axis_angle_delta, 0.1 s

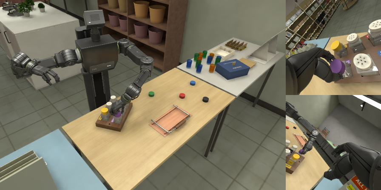R 400 -364 353, 38 32 -87, 67 55 50, 55, tips 12 6 104, 20 73 105, 5 73 105, -8 34 55, -18 33 50. L 538 -65 105, 1 -1 -100, 34 94 0, 39, tips 16 -14 104, 20 -66 105, 4 -64 105, -9 -36 47, -18 -35 43. Base. Camera 1409 -392 970, -68 40 -61, 49 87 2

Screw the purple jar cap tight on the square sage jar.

right position: 0.0 0.0 0.0; gripper: 5.4; thumb: 0.0 0.0 0.0; index: 0.0 0.0 0.0; middle: 0.0 0.1 0.0; ring: 0.0 0.0 -0.1; little: 0.0 0.0 0.0
left position: -0.2 0.1 0.2; rotation: 0.48 0.60 0.64 0.8; gripper: 4.1; thumb: -0.1 0.0 0.0; index: 0.0 -0.2 0.0; middle: 0.0 -0.1 0.0; ring: 0.0 0.0 0.0; little: 0.0 0.0 0.1
